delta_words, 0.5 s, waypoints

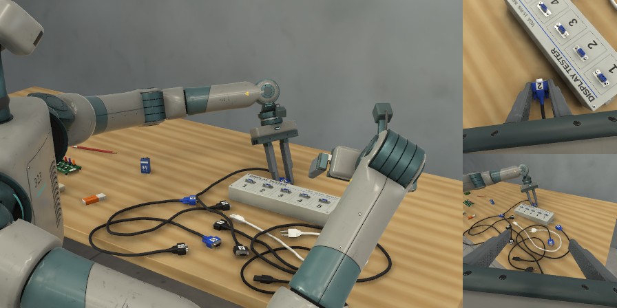R 209 488 1033, -5 52 85, 97 23 -8, 128. L 137 764 1613, 18 92 -35, -88 0 -47, 33. Camera 780, -1 39 92, 100 2 0

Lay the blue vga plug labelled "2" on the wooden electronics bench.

R right 0 tipaway 0 L right 1 down 1 tipaway 0 open 22
